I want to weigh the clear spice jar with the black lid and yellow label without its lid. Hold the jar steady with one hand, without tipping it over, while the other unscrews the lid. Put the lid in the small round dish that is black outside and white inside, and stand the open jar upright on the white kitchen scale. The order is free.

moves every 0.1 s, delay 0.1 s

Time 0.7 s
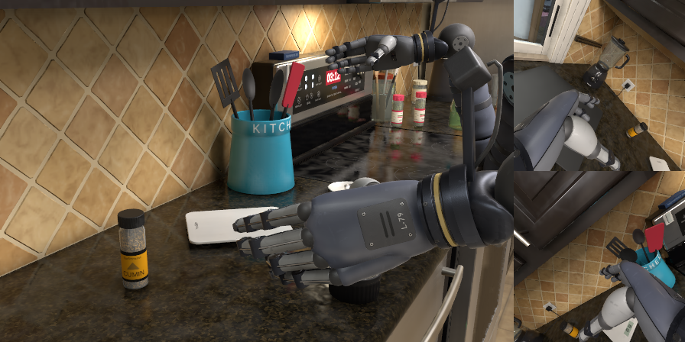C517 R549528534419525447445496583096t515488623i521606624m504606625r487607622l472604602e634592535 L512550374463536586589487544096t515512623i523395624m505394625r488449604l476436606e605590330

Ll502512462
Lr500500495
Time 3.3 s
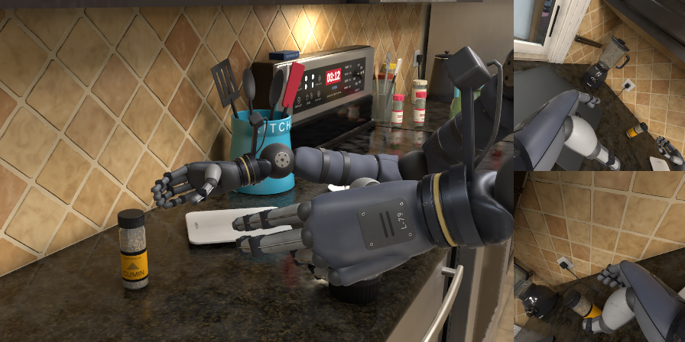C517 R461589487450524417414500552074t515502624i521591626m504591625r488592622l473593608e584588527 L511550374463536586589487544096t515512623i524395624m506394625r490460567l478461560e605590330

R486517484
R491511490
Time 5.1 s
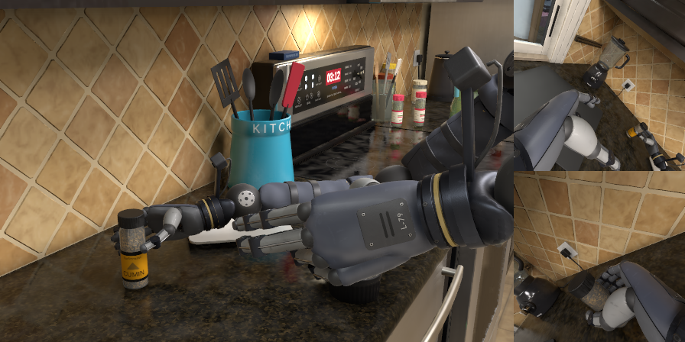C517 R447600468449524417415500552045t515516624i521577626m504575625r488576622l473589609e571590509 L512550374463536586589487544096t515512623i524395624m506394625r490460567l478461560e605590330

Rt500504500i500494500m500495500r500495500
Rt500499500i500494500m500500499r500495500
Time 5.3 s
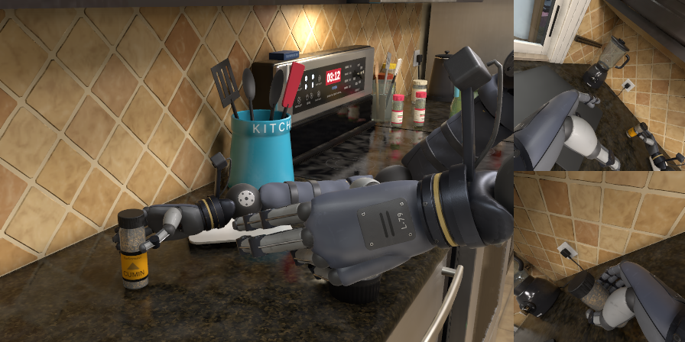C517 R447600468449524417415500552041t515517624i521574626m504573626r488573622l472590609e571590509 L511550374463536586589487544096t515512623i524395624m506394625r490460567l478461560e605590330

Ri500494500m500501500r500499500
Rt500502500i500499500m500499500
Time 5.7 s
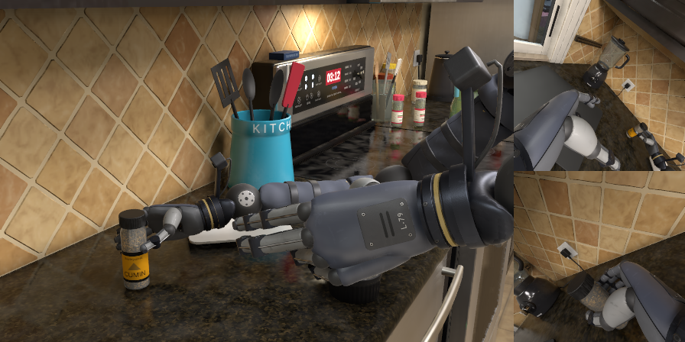C517 R448600468449524417415500552041t515516625i521570626m504572625r488571622l472590609e571590509 L511550374463536586589487544096t515512623i524395624m506394625r490460567l478461560e605590330

Rt504546483i499477492m500487496r500494498l500498501
Rt504543484
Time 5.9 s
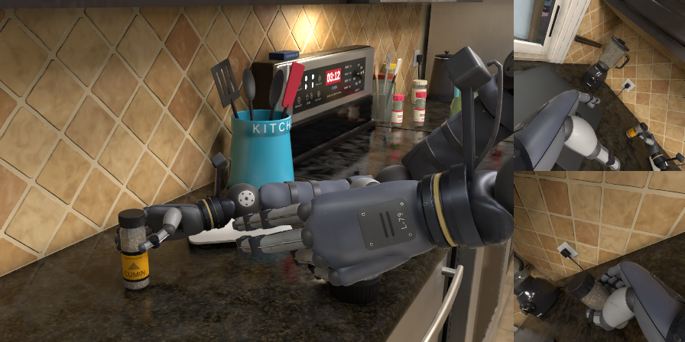C517 R448600468449524417415500552036t516519624i521570626m504571625r487571622l473589609e571590509 L512550374463536586589487544096t515512623i524395624m506394625r490460567l478461560e605590330

R500499500t503543483i499475491m501485495r501494499l500498501 L500500501500501501500t500496501i500507501m500504500
R500492500 L501500508497504503500t500488501i500514501m500512500
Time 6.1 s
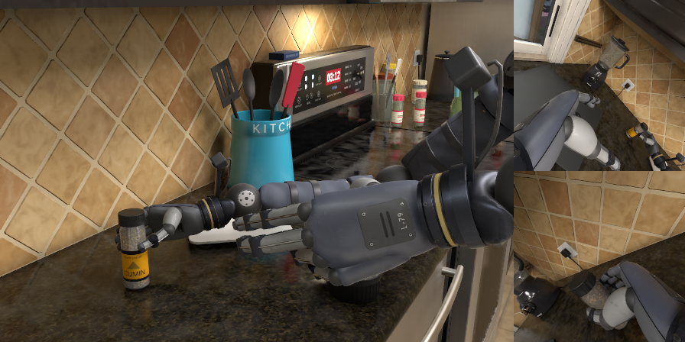C517 R448599468449524417415500552035t517520624i520570626m504571625r487570621l472588609e571590509 L512550374463536586589488544096t515512623i524395624m506394625r490460567l478461560e605590331

R502484499500499501500l500499500 L502501515495509506500t500489501m500512500
R507476496500498501500r500494498l500501500 L502501518492514510500t500494500i500504500m500510500
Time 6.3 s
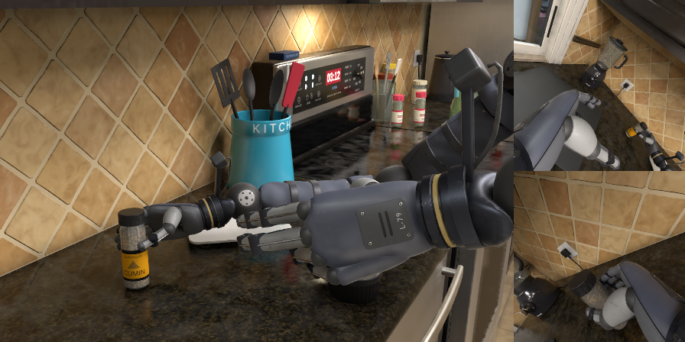C517 R448597468450524417415500552035t517520624i521570626m504571625r488571622l472587610e571590509 L512550376466537586591491540086t515505624i524405626m506401625r490460567l478461560e605590331

R514474493500496500500 L502501518490518513500t500495500i500501500
R522480486500493500500 L503500519488520514500t500490501i500505500m500504500r500500499l501500499
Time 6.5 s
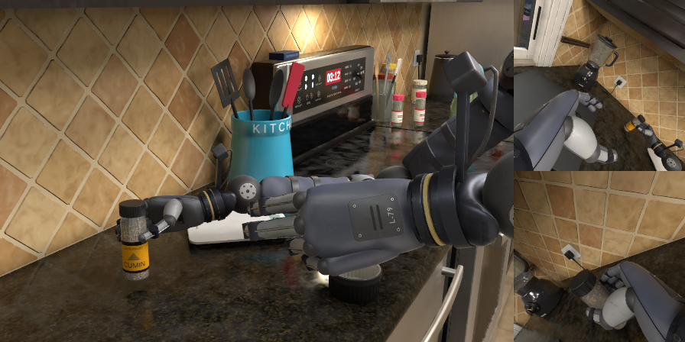C517 R450592467451524416414500550035t517520624i521570625m504571625r487570621l473586610e573591510 L512551381473541587596502529079t515501624i524407626m506407625r490460567l478461560e604589330

R529488482500491500500 L503500519488520514500t500497500i500502500m500501500l501500500
R532495481499491500500 L502501519488520515500
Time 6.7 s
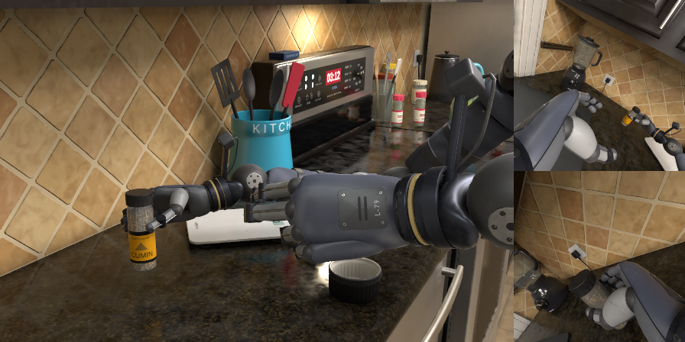C517 R455589463456524413411500545035t517520624i521570625m504571625r487570621l472587610e576592513 L513551385481546587598514514071t515496625i524410626m506409625r490460566l479461559e603587329

R533498481499491500500 L502500519489520515500i500498500
R533500480500491500500 L503500520489520514500
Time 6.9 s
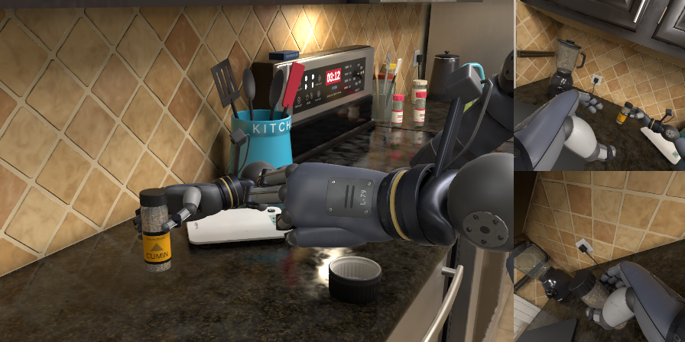C517 R462588459462523411408500540035t517520624i521570625m504571625r487570621l472587610e580593515 L514551389489552585597525497072t515497624i524410626m506409625r490460566l479461559e600585329

R533499480500491500500 L504501520488520514500
R533499479500490500500 L504500519488520515500
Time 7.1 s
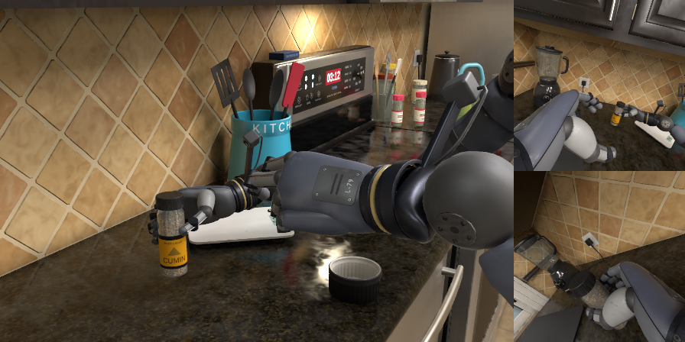C517 R470588455467524408406500534035t517520624i521570625m504571625r487570621l472587610e583594517 L515552393496558581592534480073t515497624i524409626m506409625r490460566l479461559e597583330

R533500480500490500500t501543482e512499514 L504500520488520515500
R533500480500491500500e512499513 L504500520488520514500
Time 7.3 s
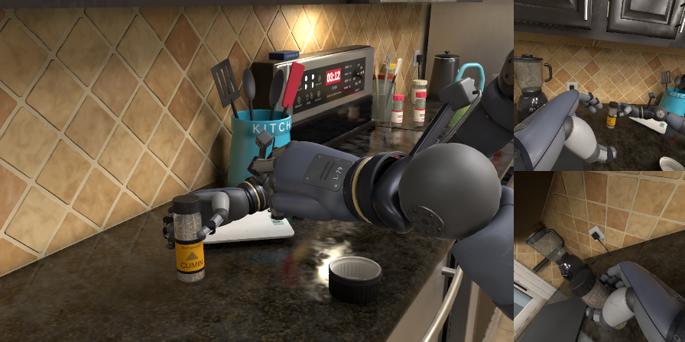C517 R477588450474524406404500526035t517520624i521570625m504571625r487570621l472587610e586594520 L516552397501565576583541464073t515498624i524409626m506409625r490460566l479461559e593581332

R533500480500491500500 L505500520488520514500
R533499480500491500500 L505500520487521512500
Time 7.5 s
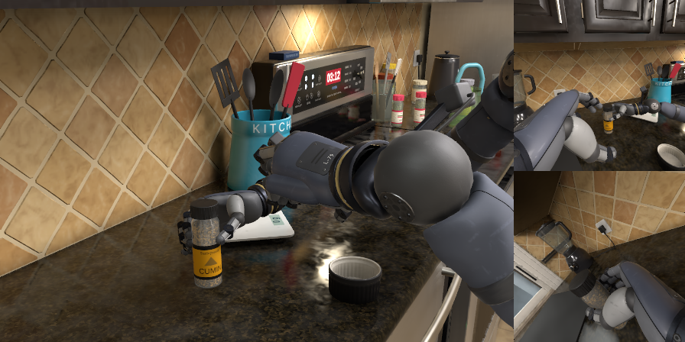C517 R485588445480524405402500520035t516520624i521570625m504571625r487570621l472587610e589594522 L517552401505572569572545448073t515498624i524409626m506409625r490460566l479461559e588578334

R533499480500491500500 L506500520486521510500
R533500480500491500500 L507500519486521510500
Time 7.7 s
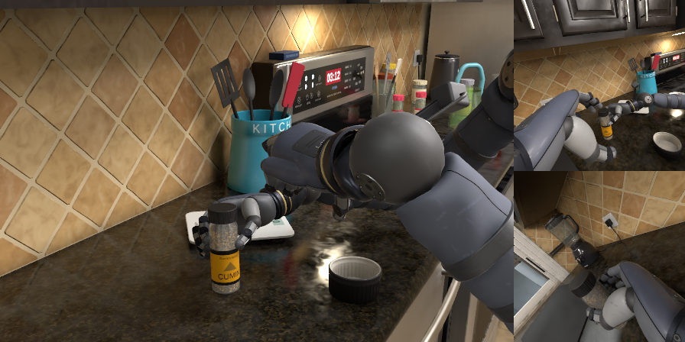C517 R492588441487524404401500514035t516520624i521570625m504571625r487570621l472587610e591595524 L518553405509579560559545433073t515498624i524409626m506409625r490460566l479461559e583573336

R533500480500491500500 L508500519486522510500
R533499480499491500500 L509500519486522509500e480472509
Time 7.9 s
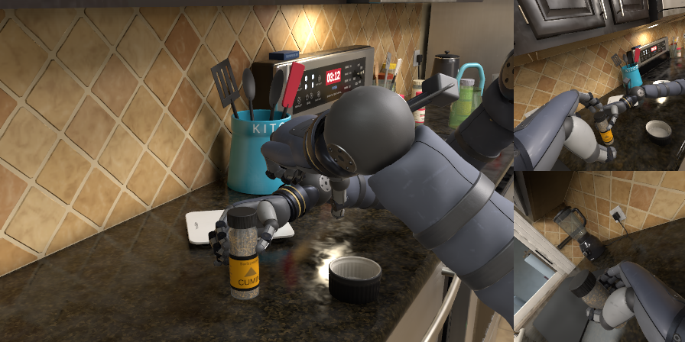C517 R499588437493524403400500507035t516520624i521570625m504571625r487570621l472587610e593595525 L520553409511586550543541420073t515498624i524409626m506409625r490460566l479461559e579568339

R533499479500490500500 L511501518486521509500e483471506
R532499479500490501500 L514502515486521509500
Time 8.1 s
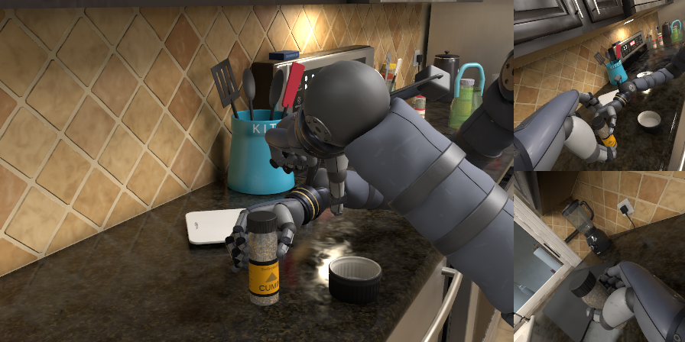C517 R507588432499524403400500501035t516520624i521570625m504571625r487570621l472587610e595595526 L522553413513591538527534410073t515498624i524409626m506409625r490460566l479461559e575562341

R532500480500491500500 L515504513486521509500e488477508
R531501481500492500500 L514508511486521510500e490477505
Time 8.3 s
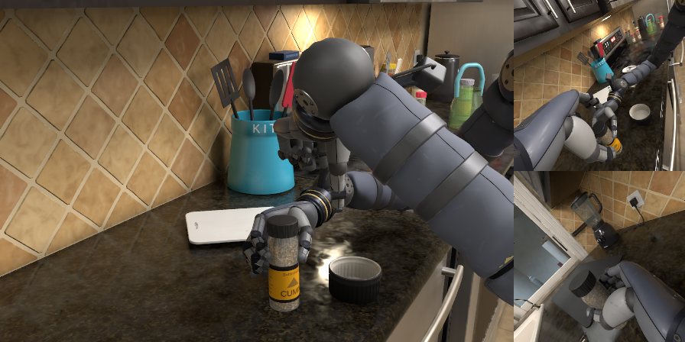C517 R514588428506524403400500493035t516520624i521569625m504571625r487570621l472587610e596595526 L525554415512596526509525404073t515498624i524409626m506409625r490460566l479461559e572557343

R528499483500493500500 L512511509486520509500e491477505
R524500485 L509513506488518508500e493479503
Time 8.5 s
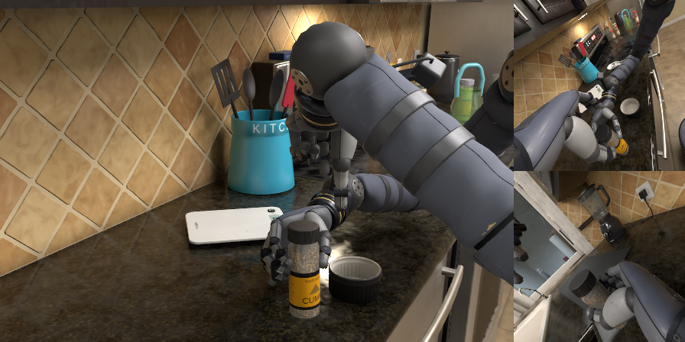C517 R521588424512524404401500488035t516520624i521569625m504571625r487570621l472587610e597595526 L528557417507599514492515401073t515498624i524409626m506409625r490460566l479461559e570552344

R520502488 L506513504490515507500e495481501
R515504491 L503514503494510504500e497486499
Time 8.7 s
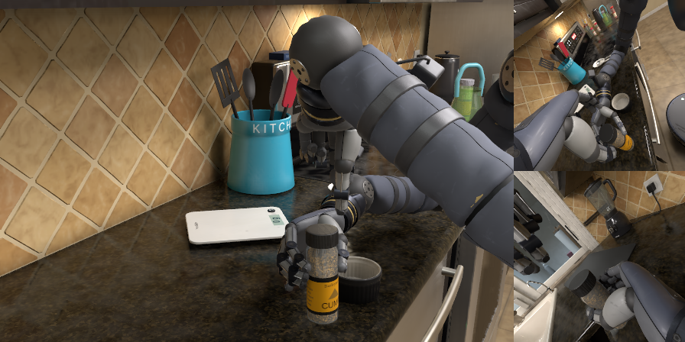C517 R526588421514524404401500486035t516520624i521569625m504571625r487570621l472587610e600597525 L529560418503600505479505402073t515498624i524409626m506409625r490460566l479461559e569547344

R510505494t500543482r501494499 L502514502497506502500
R505503496 L501509500
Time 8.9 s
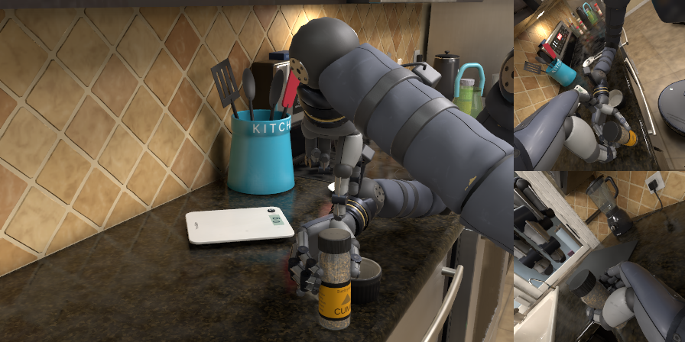C517 R529589419514524404401500486035t516520624i521569625m504571625r487570621l472587610e602598524 L530563419501600501472501404073t515498624i524409626m506409625r490460566l479461559e569546344

hold
R500500500
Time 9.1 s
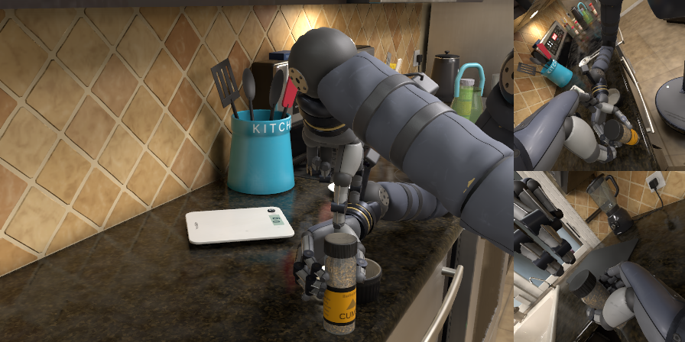C517 R529590418514524404401500486035t514520624i521569625m504571625r488571622l472587610e602599523 L530564419500600500471500404073t515498624i524409626m506409625r490460566l479461559e569547344

hold
L501502500t500495500i500504500m501504500
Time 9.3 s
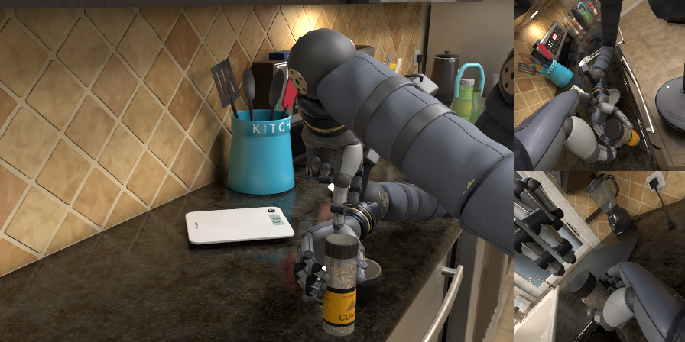C517 R529590418514524404401500486035t514520624i521569625m504571625r488571622l472587610e602599523 L530564419500600500471500404073t515498624i524409626m506409625r490460566l479461559e569547344

L501511500t500494500m501505500
L500520500i500504500m500505500
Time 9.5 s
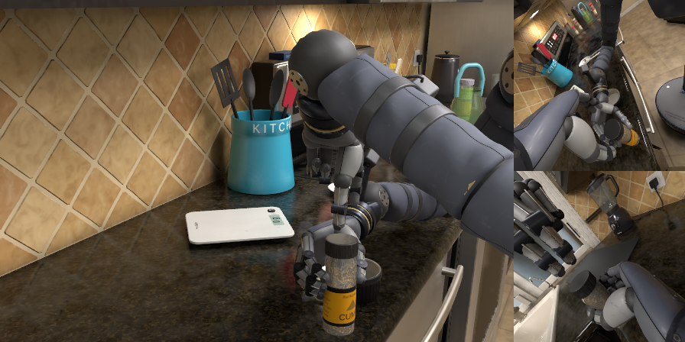C517 R529590419514524404401500486035t514520624i521569625m504571625r488571622l472587610e602599523 L530566419500600500471500404067t515494624i524412626m507412625r490460566l479461559e569548344

L500524500499500501500t500495500i500504500m500505500
Rt503543483 L500522500t500495500i500505500m500505500
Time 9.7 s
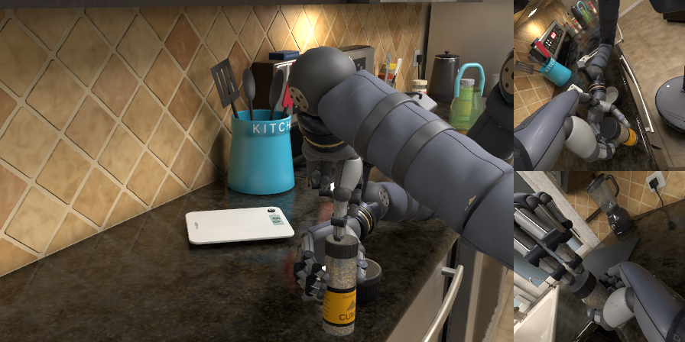C517 R529590419514524404401500486035t514520624i521569625m504571625r488571622l472587610e602599523 L530571419500600500471500404062t515492624i524414626m506414625r490460566l479461559e570551343

L501517500500500500500t500495500m500505500
L501512500t500496500i500505500m500505500
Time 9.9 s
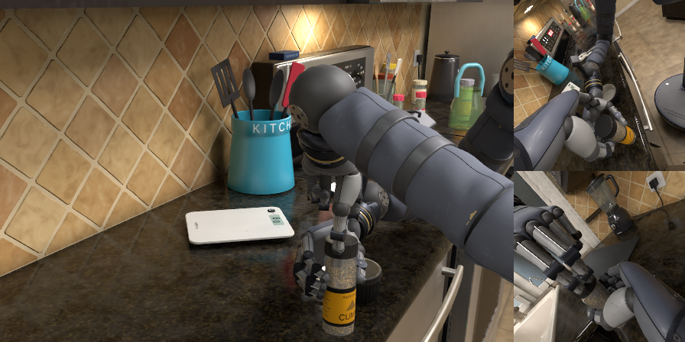C517 R529590419514524404401500486035t514520624i521569625m504571625r488571622l472587610e602599523 L530575419500600499471499404057t515489624i524416626m506417625r490460566l479461559e570552343

Lt500496500i500505500m500505500
L500502500t500496500i500505500m500505500
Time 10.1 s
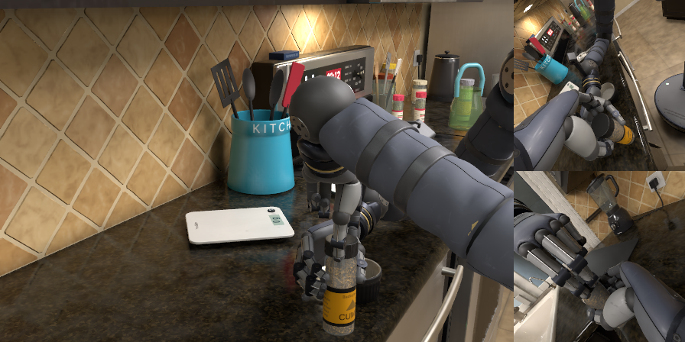C517 R529590419514524404401500486035t514520624i521569625m504571625r488571622l472587610e602599524 L530577419500600500471500404051t515486624i524420626m506421625r490460566l479461559e571554343

Lt500496500i500505500m500505500
Lt500496500i500505500m500505500
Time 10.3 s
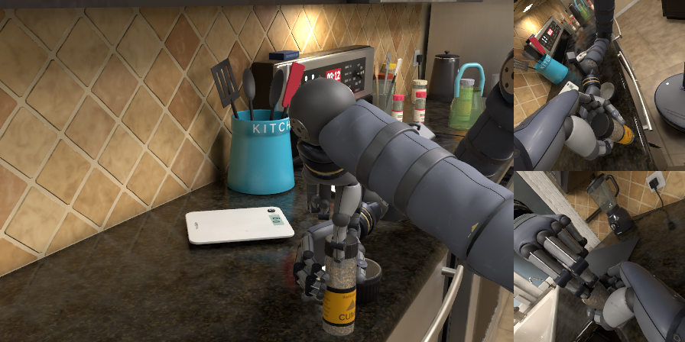C517 R529590419514524404401500486035t514520624i521569625m504571625r488571622l472587610e602599524 L530577419500600500471500404046t515484624i524423626m506423625r490460566l479461559e571554343

Lt500496500i500505500m500500499
Lt500496500i500506500m500499500
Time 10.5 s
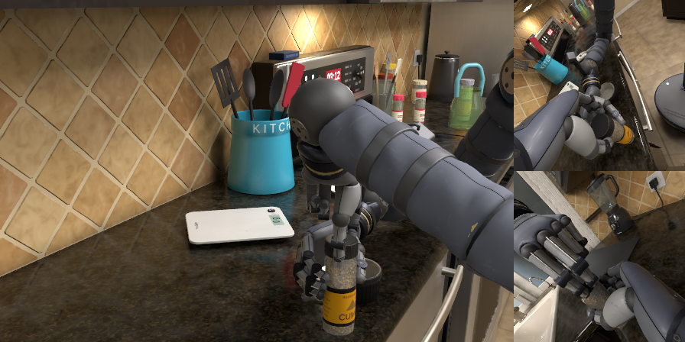C517 R529590419514524404401500486035t515520624i521569625m504571625r488571622l472587610e602599523 L530577419500600500471500404041t515482624i524425626m506425625r490460566l479461559e571554343

Lt500496500i500501500
Lt500496500
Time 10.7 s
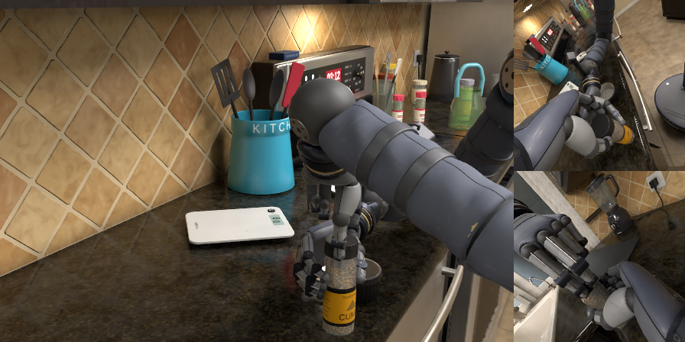C517 R529590418514524404401500486035t515520624i521569625m504571625r488571622l472587610e602599523 L530577419500600500471500404040t515480624i524426626m506423625r490460566l479461559e571554343

Lt500493499i499506499m500504499
Rt504544482 Lt502477494i498516497m499512497r500500497l500500498
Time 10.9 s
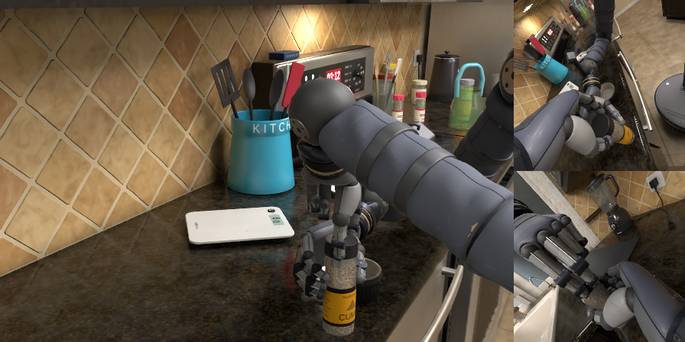C517 R529590418514524404401500486035t515520624i521569625m504571625r488571622l472587610e602599523 L530577419500600500471500404039t515479624i524425626m506423625r490460566l479461559e571554343

Lt504463486i497524493m499520493
Lt504459482i497525492m499520492r500500497l501500497
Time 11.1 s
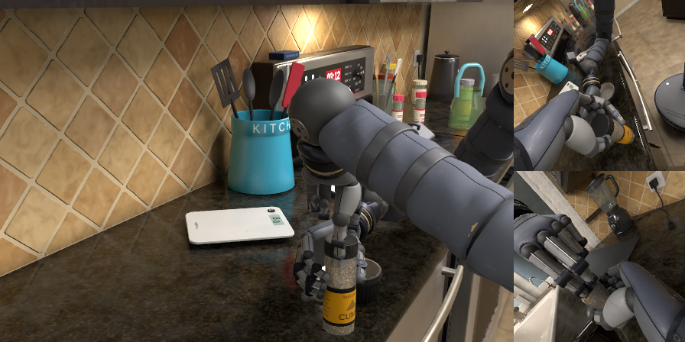C517 R529590419514524404401500486035t515520624i521569625m504571625r488571622l472587610e602599523 L530577419500600500471500404036t515478624i524427626m506425625r490460565l479461558e571554343

Lt503464486i498523493m500518494r500500497l501499497
Lt502470490i498519495m500514496
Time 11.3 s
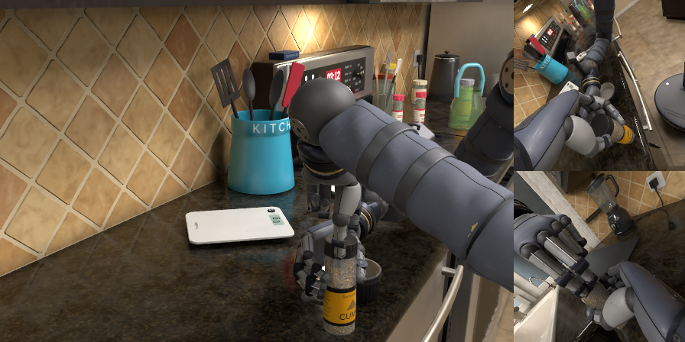C517 R529590419514524404401500486035t515520624i521569625m504571625r488571622l472587610e602599523 L530577419500600500471500404035t515477624i523428625m506426625r490460563l479461557e571554343

L500499500500499500500r500500497l500500498
L500499500500493500500t503468488i498520494m500516495r500500497l500500498
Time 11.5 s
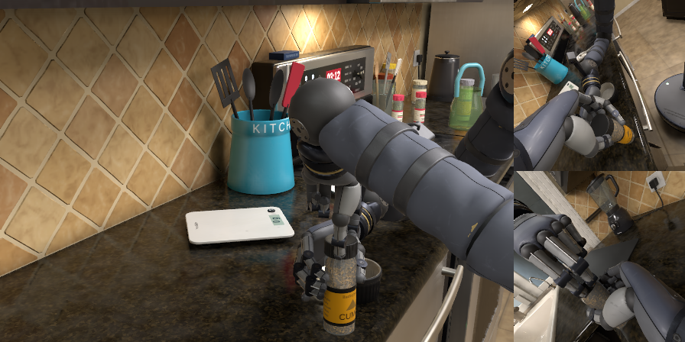C517 R529590419514524404401500486035t515520624i521569625m504571625r488571622l472587610e602599523 L530577419500600500472500404035t515477624i524428626m506426625r490460561l479460555e571554343

L501500500500485500500t503469489i498520495m500515495l500500498
R501500500 L501500500500469501500t504470490i498519495r500499497l500499498
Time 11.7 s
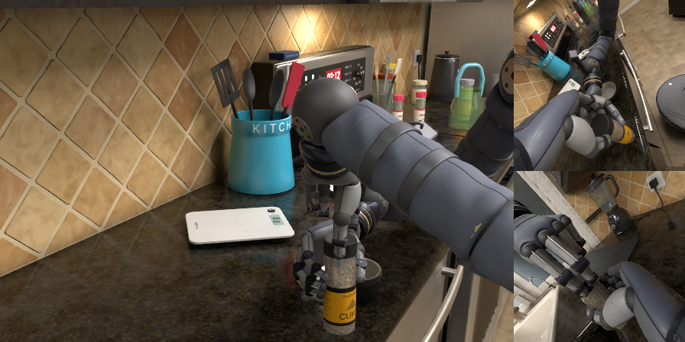C517 R529590419514524404401500486035t516520624i521569625m504571625r488571622l472587610e602599523 L530577419500600500482500402035t513477624i525428625m507426625r490460559l479460554e572555341

L501499501500454501500t506465487i497520494m499517494l500499498
L501499501500447500500t511461485i496521494m498520493
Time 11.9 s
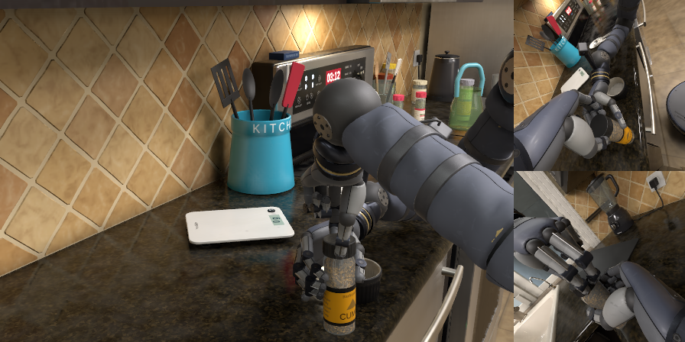C517 R529590419514524404401500485035t516520624i521570626m504571626r488571622l472587610e602598524 L530577419500600499515499401034t508477623i525430625m508425625r490459558l478459552e575556336

Rt503542483r501492498 L500499501500447500500t514458482i496523493m498523492r500499499l500499499
L499499502501447500500l500499499
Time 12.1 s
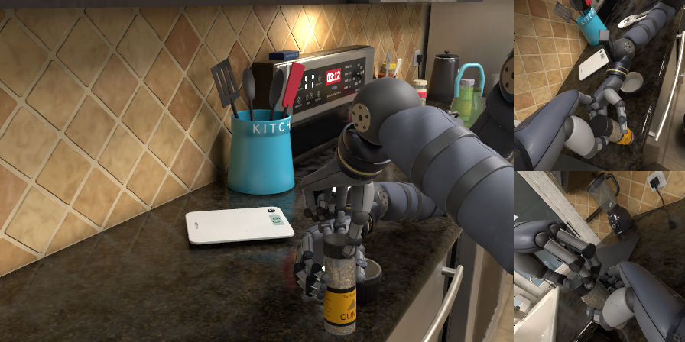C517 R529590418514524404401500485035t516520624i521570625m504571625r488571622l472587610e602598524 L530577419500600499551499414035t513477624i524429626m507426625r490459557l478459552e577556333

L499500503501448500500i497524492m499521492r500499499
L499500503500447500500r499499499
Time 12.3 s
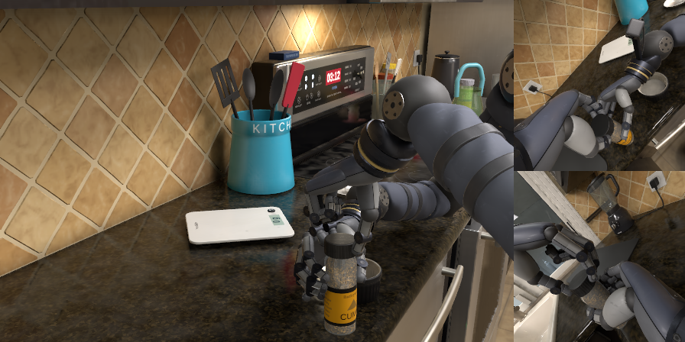C517 R529590419514524404401500486035t516520624i521570625m504571625r488571622l472587610e602598524 L530577419500600500580500440035t516477624i525429626m507427625r490458557l478458551e576556334

L499499503500446500500e484492529
L499499503500445500500e479473530
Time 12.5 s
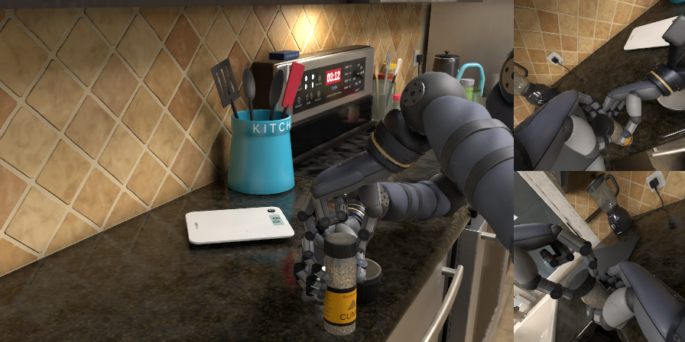C517 R529590419514524404401500486035t516520624i521570625m504571625r488571622l472587610e602598524 L530577420500600500597500476034t516477624i525429626m507427625r490458556l478458551e573555340

L499500502499445500500e477456532
L499500501499445500500e479450537
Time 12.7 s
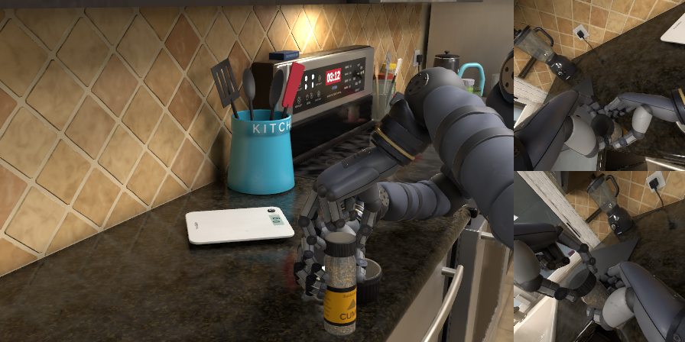C517 R529590419514524404401500486035t516520624i521570625m504571625r488571622l472587610e602598524 L529577420500600500599500516034t516477624i525429626m506427624r489458556l478458551e568546346

L498499501499445500500e483450543
Re500500500 L498499500499445500500e489454544
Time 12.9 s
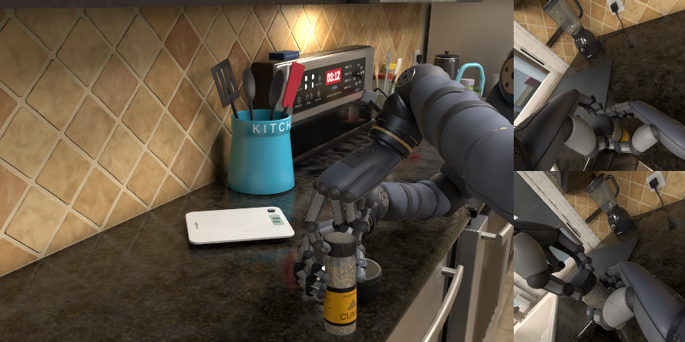C517 R529590419514524404401500486035t516520624i521570625m504571625r488571622l472587610e602599524 L529577420500600500584500554034t516478624i525429626m506427624r489458556l478458551e564535354

L498498499499446500500m499519494r500499500e495456542
L499498500500463500500e498469531
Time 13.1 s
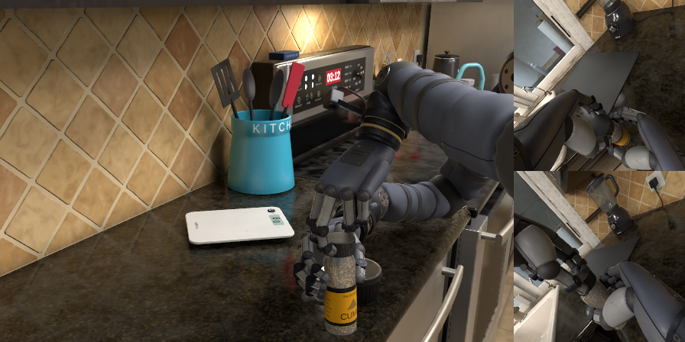C517 R529590419514524404401500486035t517520624i521570625m504571625r488570622l472587610e602599524 L528576420499600500557501582034t516478624i525429626m506427624r489458556l478458551e563526363

L500499500500484500500
Rt500543483
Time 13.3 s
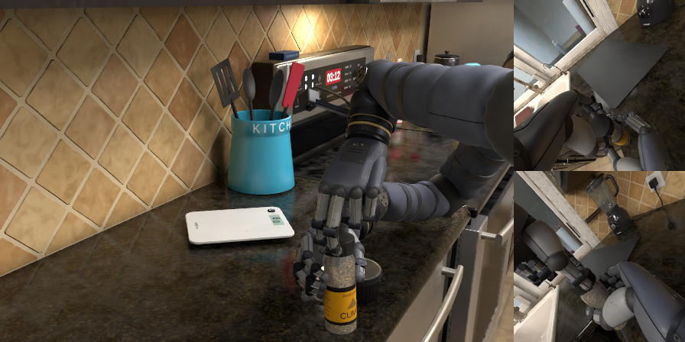C517 R529590419514524404401500486035t517520624i521570625m504571625r488570622l472587610e602598524 L528576420499600499545501589034t516478624i525429626m506427624r490457556l478458551e563523367

hold
Lt505462485i496521493m500516495
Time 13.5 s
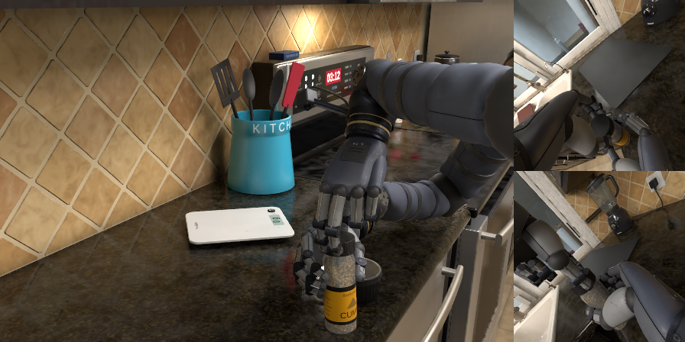C517 R529590419514524404401500486035t517520624i521570625m504571625r488570622l472587610e602598524 L528576420499600499545501589034t516478624i525429626m506427624r490457556l478458551e563523367

Lt502483496i498509498m500507498
L501500502t500501500i501500500m500499500
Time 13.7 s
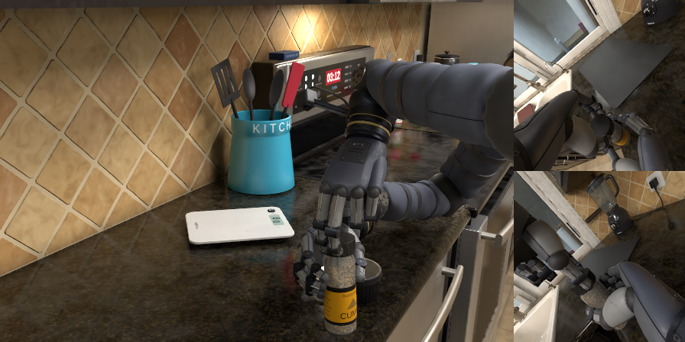C517 R529590419514524404401500486035t517520624i521570625m504571625r488570622l472587610e602598524 L528576420499600499545501589035t515478624i524429626m506427625r490457556l478458551e563523367

Lt500502500i501498500m500498500
Lt501502500i501497500m500497500
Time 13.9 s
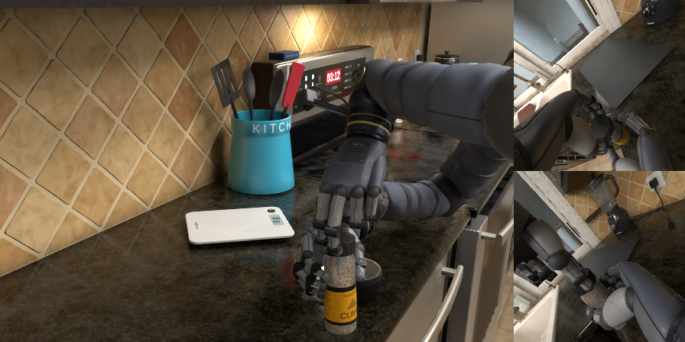C517 R529590419514524404401500486035t517520624i521570625m504571625r488570622l472587610e602598524 L529576420499600499545501589039t515480625i525427626m506425625r490457556l478458551e563523367

L501500499t501503500i500496500m500496500
L502500498500501499500t501511500i499491500m500489501r500502503l500501503
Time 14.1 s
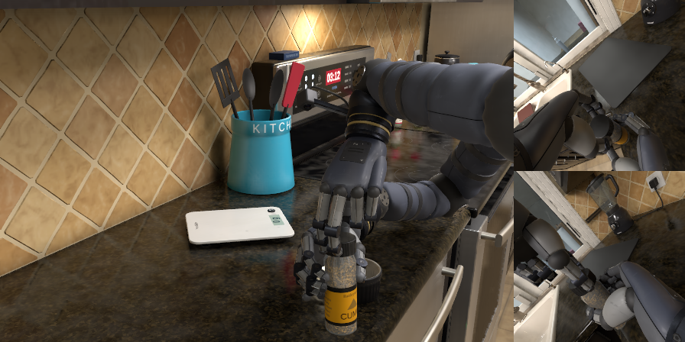C517 R529590419514524404401500486035t516520624i521570625m504571625r488570622l472587610e602598524 L529576420499600500545501589042t516481624i525425626m506423625r490457556l478458551e563523367

L502500497500509499500t500510500i499491500r500503504
L501500498500519500500t499507500m500494501r500502506l501502506
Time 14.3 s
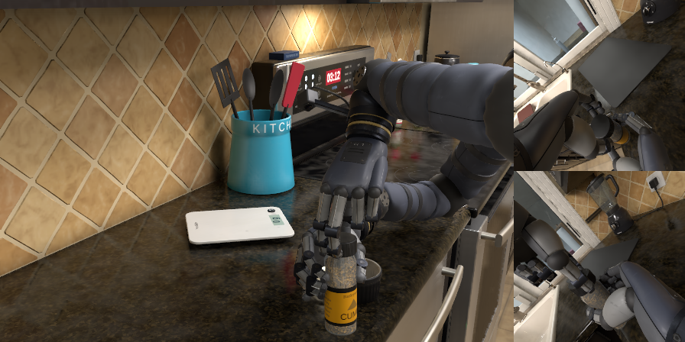C517 R529590419514524404401500486035t516520624i521570625m504571625r488570622l472587610e602599524 L529576420500600500550500587056t516488625i525419626m506416625r490459559l478459553e563523365

L500499499500534500500t499502500m500501500l501501503e505479476
L500499499500547500500l500500503e509473465
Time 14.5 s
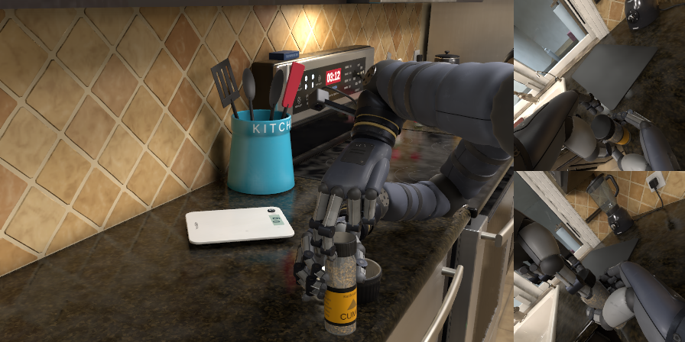C517 R529590419514524404401500486035t516520624i521570625m504571625r488570622l472587610e602598524 L529577420500600500562501578060t516490625i524417626m506414626r490460561l478460555e563523363

L501499499500554499500t500499500i499500500r500500502l500500502
L502500499500555499500r500500502
